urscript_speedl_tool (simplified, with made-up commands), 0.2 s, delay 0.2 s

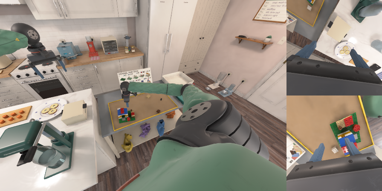R -147 704 633, 0 100 0, 5 0 -100, 67. L -560 313 534, 0 100 0, -71 0 -70, 110. Camera 846, 0 69 73, 100 0 0

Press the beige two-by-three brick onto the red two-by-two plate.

right: speedl(in_tool([0.145, -0.179, 0.000, -0.02, 0.00, 0.61]), a=5)
right: rq_move(118)
left: speedl(in_tool([-0.001, -0.001, 0.001, 0.00, 0.00, 0.00]), a=5)
left: rq_move(0)
